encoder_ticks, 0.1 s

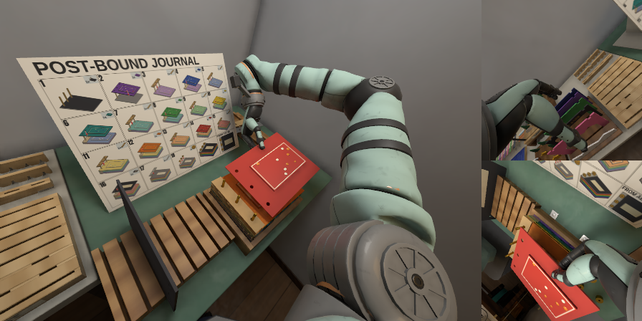R joints 119 91 -109 87 -105 151 145, 395 -379 140, -96 25 -14, 17 11 -98, 0, tips 14 36 104, 15 46 105, 5 44 104. L joints 91 105 -31 134 131 -105 92, 431 270 233, 0 0 -100, -100 0 0, 81, tips 13 10 103, 18 -89 104, 3 -90 105. Torso joints 112. Base. Head -44 32. Camera 222 -63 413, 41 -59 -69, -66 -72 22
3399,3088,802,3039,848,3763,3693,0,14,36,104,15,46,105,5,44,104,3085,3246,1694,3570,3541,855,3098,81,13,10,103,18,-89,104,3,-90,105,112,0,0,2048,1545,2406

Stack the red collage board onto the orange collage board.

3351,3088,840,3046,934,3722,3720,0,17,57,93,16,32,99,4,37,101,3085,3246,1694,3570,3540,856,3097,81,13,10,103,18,-89,104,3,-90,105,112,0,0,2048,1545,2407
